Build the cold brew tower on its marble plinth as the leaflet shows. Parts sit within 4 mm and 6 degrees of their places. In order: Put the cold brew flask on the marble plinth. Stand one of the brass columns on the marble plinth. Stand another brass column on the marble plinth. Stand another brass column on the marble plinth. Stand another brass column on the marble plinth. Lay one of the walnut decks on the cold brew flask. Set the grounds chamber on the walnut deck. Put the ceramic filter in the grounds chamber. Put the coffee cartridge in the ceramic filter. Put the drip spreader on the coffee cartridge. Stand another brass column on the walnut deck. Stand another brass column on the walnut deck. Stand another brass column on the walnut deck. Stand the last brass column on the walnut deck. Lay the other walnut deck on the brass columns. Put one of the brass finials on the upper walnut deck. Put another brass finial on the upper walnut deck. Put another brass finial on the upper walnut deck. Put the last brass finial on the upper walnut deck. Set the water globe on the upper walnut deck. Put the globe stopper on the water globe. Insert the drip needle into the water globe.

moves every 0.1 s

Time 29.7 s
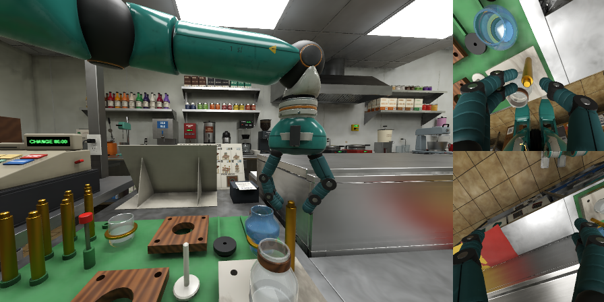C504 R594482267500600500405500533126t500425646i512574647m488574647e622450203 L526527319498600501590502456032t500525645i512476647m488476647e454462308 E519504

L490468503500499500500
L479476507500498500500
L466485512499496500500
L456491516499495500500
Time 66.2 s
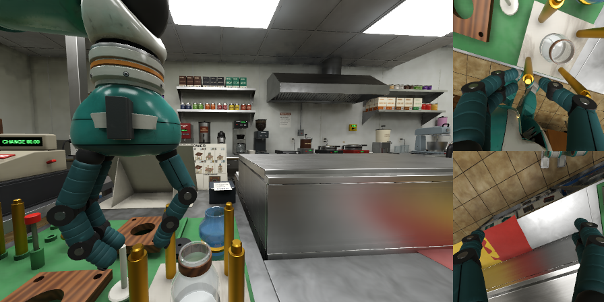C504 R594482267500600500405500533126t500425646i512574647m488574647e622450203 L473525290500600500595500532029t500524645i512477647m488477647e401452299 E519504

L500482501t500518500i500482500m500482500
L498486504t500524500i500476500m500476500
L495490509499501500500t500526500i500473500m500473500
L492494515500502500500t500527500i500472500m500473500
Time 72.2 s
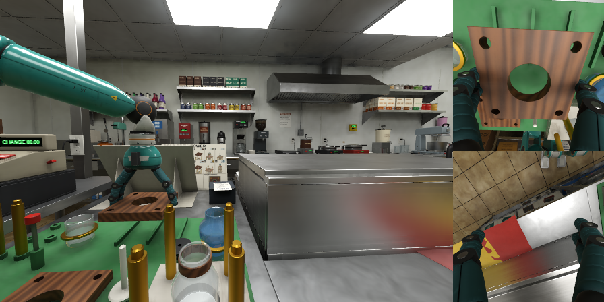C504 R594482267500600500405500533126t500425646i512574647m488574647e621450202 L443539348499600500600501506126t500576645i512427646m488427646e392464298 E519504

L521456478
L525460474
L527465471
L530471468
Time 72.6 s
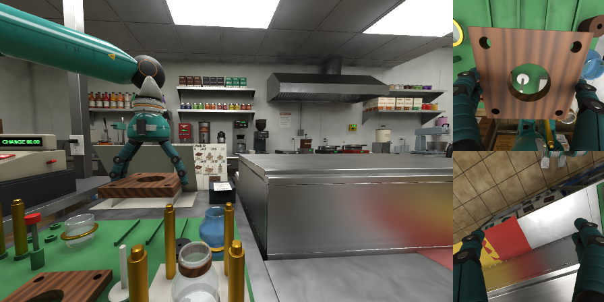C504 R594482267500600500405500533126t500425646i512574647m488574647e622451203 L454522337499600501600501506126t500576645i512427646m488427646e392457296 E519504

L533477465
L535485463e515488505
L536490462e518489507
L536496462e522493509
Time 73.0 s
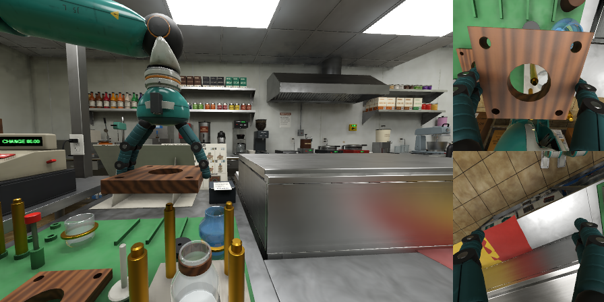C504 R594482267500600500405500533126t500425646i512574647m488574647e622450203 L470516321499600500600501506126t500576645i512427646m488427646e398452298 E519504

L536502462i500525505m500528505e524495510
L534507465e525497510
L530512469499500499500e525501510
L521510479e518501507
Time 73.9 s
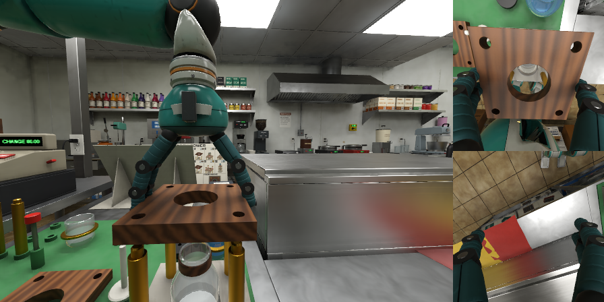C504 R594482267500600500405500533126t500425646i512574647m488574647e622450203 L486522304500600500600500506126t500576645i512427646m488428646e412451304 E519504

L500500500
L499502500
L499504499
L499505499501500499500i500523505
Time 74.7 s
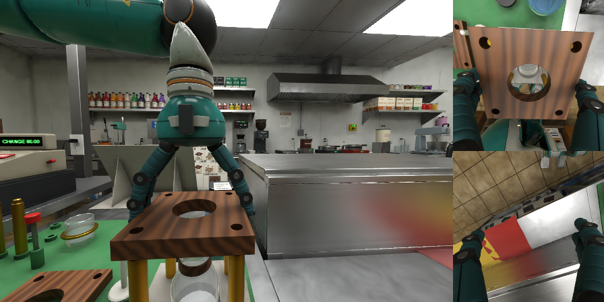C504 R594482267500600500405500533126t500425646i512574647m488574647e622450203 L485525304501600501600499506126t500576645i512427646m488427646e411453304 E519504

L500505500
L500504500
hold
L500501500
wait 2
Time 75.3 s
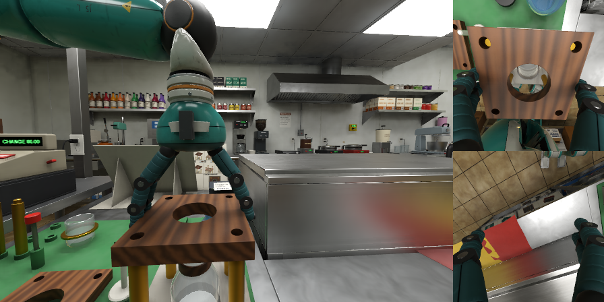C504 R594482267500600500405500533126t500425646i512574647m488574647e622450203 L485527304501600501600499506126t500576645i512427646m488427646e412454304 E519504

L500499500
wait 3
L500500500t500479506i500514504m500517504
Lt500497501i500502501m500503501
Lt500501500i500499500m500499500
L500500500t500502499i500498500m500498500
Lt500503499i500497500m500497500
Lt500505497i500494498m500494498
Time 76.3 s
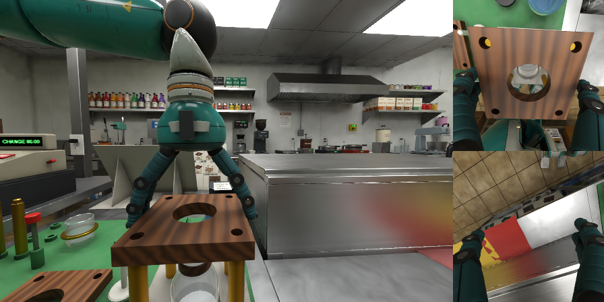C504 R594482267500600500405500533126t500425646i512574647m488574647e622450203 L485527304501600501600499506126t500580643i512423645m488423645e412454304 E519504

Lt500508495i500492496m500492496
Lt500504497i500495496m500494496
Li500497498m500497498
hold
Lt500499500
Li500501500
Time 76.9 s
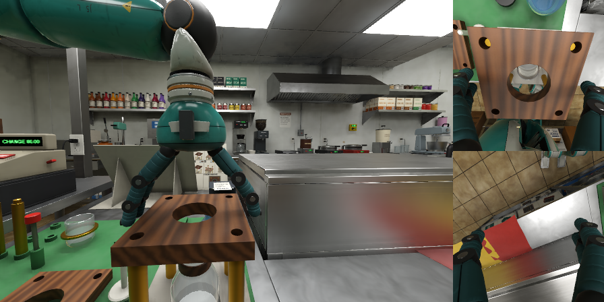C504 R594482267500600500405500533126t500425646i512574647m488574647e622450203 L485527304501600501600499506126t500584640i512416641m488417641e412454304 E519504

L500498500i500501500
L500492500
L499485500t500495503i500507504m500508504
L497477501t500490505i500511505m500513505
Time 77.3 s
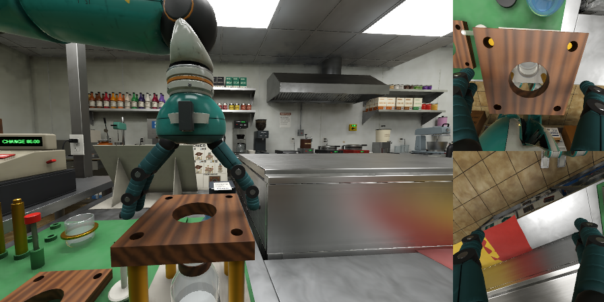C504 R594482267500600500405500533126t500425646i512574647m488574647e622450203 L485523304501600501600499506126t500583640i512418642m488418642e411452304 E519504

L491475505i500511505
L478483512500498500500t500492503i500510502m500509502
L465493518500497501500t500495502i500513501m500512501
L457501522500496500500t500495501i500512500m500513501
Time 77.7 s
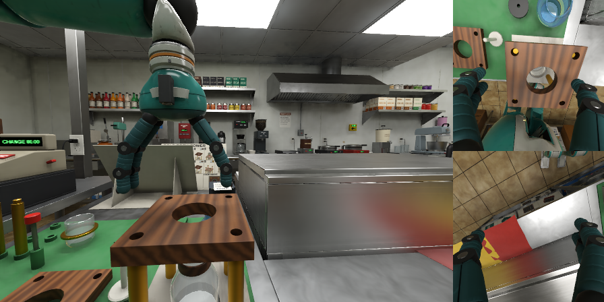C504 R594482267500600500405500533126t500425646i512574647m488574647e622450203 L476516309501600501600499508122t500572645i512433647m488433646e402450299 E519504

L454506525500496500500t500494500i500511500m500512500e464504481
L454509526500496500500t500490500i500511500m500512500
L454510525500496501500t500490500i500512500m500511500
L454511525500496501500t500491500i500511500m500510500
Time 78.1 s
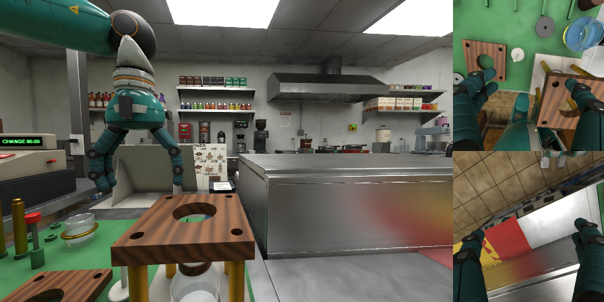C504 R594481267500600500405500533126t500425646i512574647m488574647e622450203 L456519320501600501599499514097t500562646i512448647m488448647e387453291 E519504

L454512525500496500500t500491500i500504500m500505500
L454513525500496500500t500491499i500504500m500504500
L455514524500496500500t500491499
L455515524500496501500t500501500i500502500
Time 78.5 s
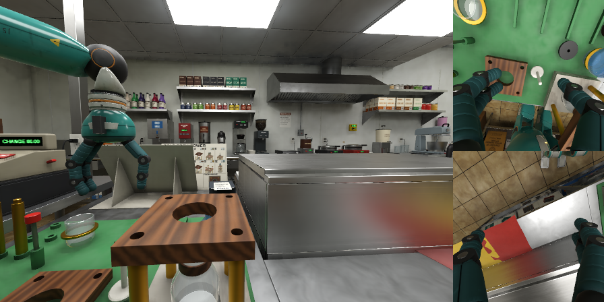C504 R594481267500600500405500533126t500425646i512574647m488574647e622450203 L436525330501600500598499520080t500551645i512454647m488454647e378456284 E519504

L455516525500496501500t500493501i500509500m500509500e491502491
L456517525501496500500t500496500i500501500m500501500
L457519524501496500500t500493500i500503500m500503500
L457521523500496500500t500499500i500496500m500496500
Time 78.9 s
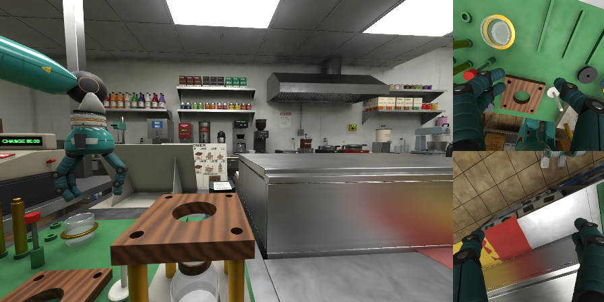C504 R594481267500600500405500533126t500425646i512574647m488574647e622450203 L416532341501600500596500526071t500546646i512458647m488458647e374458281 E519504

L459524522500496500500
L464526520501497501500t500501500
L471525516501498501500
L482519510
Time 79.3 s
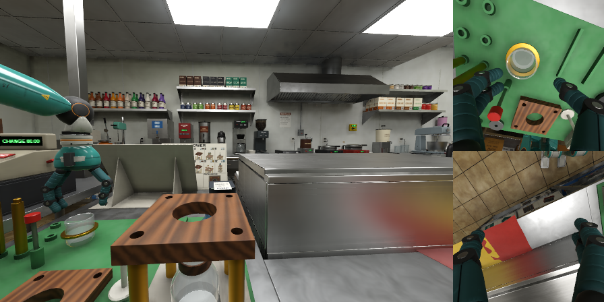C504 R594481267500600500405500533126t500425646i512574647m488574647e622450203 L400543349500600500595500531074t500546646i512455647m488455647e375463283 E519504

L492513504500499500500
hold
L500501500
hold
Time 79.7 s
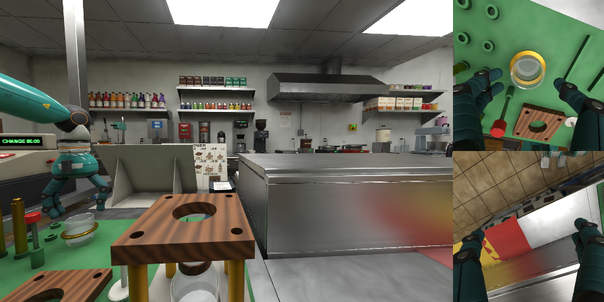C504 R594481267500600500405500533126t500425646i512574647m488574647e622450203 L398546350500600500595500532074t500546646i512455647m488455647e375464284 E519504

hold
L500504500
L500508500
L500514500
L501518501t500496500i500504500m500504500
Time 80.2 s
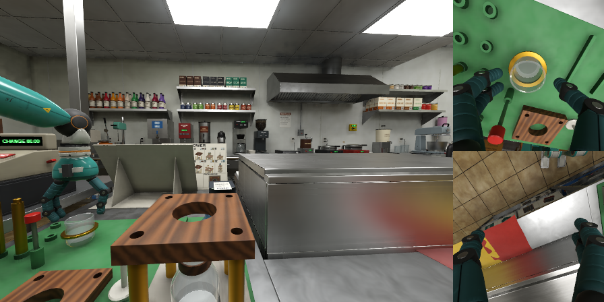C504 R594481267500600500405500533126t500425646i512574647m488574647e622450203 L398550350500600500595500532074t500546646i512455647m488455647e375465284 E519504

L501516501t500489500i500512500m500512500
L500510500t500489500
L500505500t500489500i500511500m500511500
L500502500t500493498i500505499m500505499
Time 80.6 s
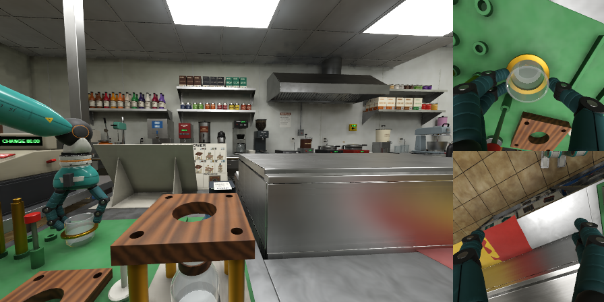C504 R594481267500600500405500533126t500425646i512574647m488574647e622450203 L398555351500600500595500532053t500536646i512466647m488465647e376467286 E519504

Lt500486497i500511498m500511498
Lt500478493i500517496m500517496
Lt500475492i500519495m500520495
Li500520495m500520495
Lt500473491i500524494m500524494
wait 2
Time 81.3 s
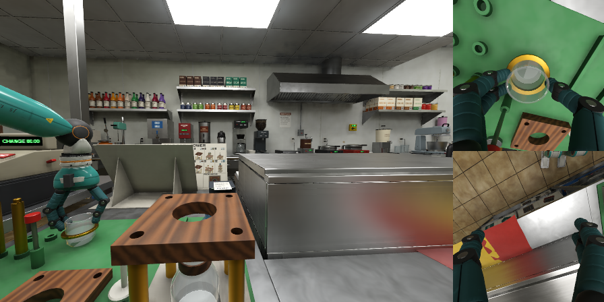C504 R594481267500600500405500533126t500425646i512574647m488574647e622450203 L398555351500600500595500532048t500533645i512467646m488467646e376467286 E519504

L500493500
L502485499
L509474495
L518466490
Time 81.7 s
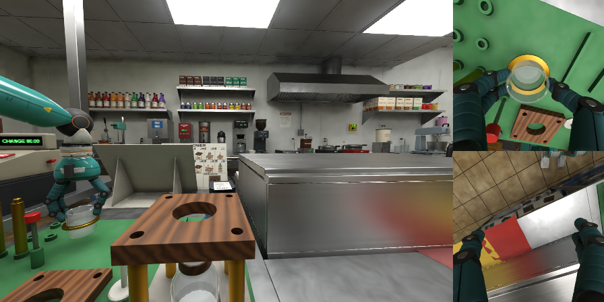C504 R594481267500600500405500533126t500425646i512574647m488574647e622450203 L401547349500600500595500532048t500533645i512468646m488467646e375465284 E519504

L527464485e498482492
L533466482
L537468480
L538471479
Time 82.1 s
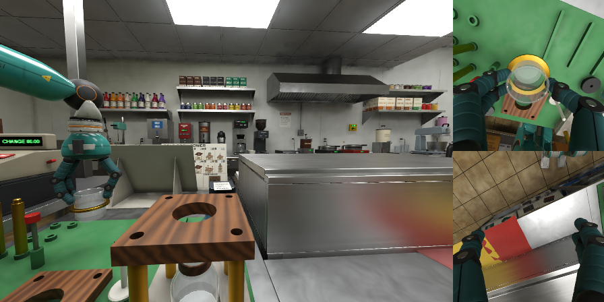C504 R594481267500600500405500533126t500425646i512574647m488574647e622450203 L415532341500600500595500532048t500533645i512468646m488467646e374459281 E519504

L539472479
L540473479
L541474478
L541475478
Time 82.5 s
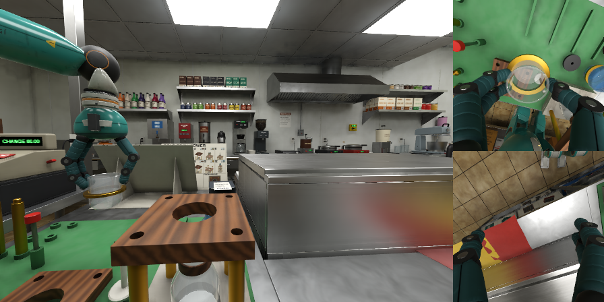C504 R594481267500600500405500533126t500425646i512574647m488574647e622450203 L433521332500600500595500532048t500533645i512468646m488467646e377455282 E519504

L542476478
L542477478e516490512
L542478477e521488514
L543479477e523489515
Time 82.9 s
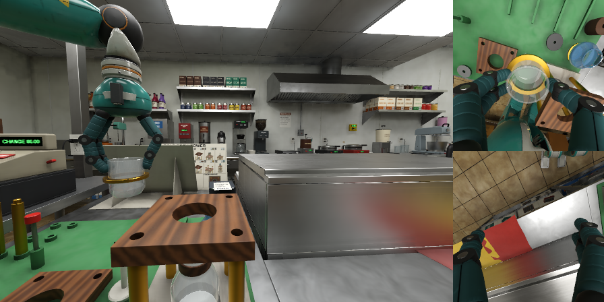C504 R594482267500600500405500533126t500425646i512574647m488574647e622450203 L452511322500600500595500532048t500533645i512468646m488467646e384451288 E519504

L544482477e526489516
L545484477e529488516
L545488476
L545491476
